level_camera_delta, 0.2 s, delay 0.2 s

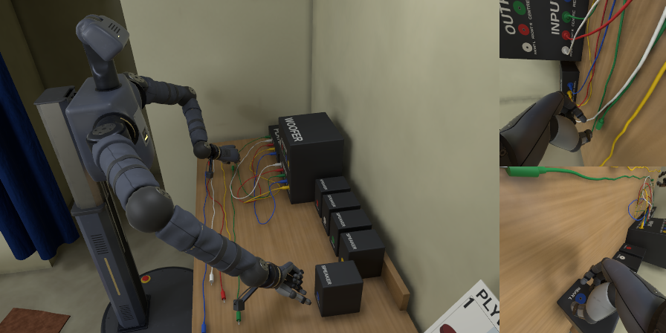R 90 866 688, 77 61 -18, -10 39 92, 22, tips 15 21 124, 15 73 125, 6 43 74, -10 40 66, -22 39 60. L -144 870 1447, -1 71 71, -100 3 -5, 6, tips 15 -31 124, 15 -61 125, 6 -44 74, -10 -40 66, -21 -39 59. Base. Camera 915, -4 53 85, 100 7 0

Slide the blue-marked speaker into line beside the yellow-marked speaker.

R512498501500500499501t500500500i500501500m500500500r500500500l500500500 L500499500500500500501t500500500i499499500m500500500r500500500l500500500 B500500500
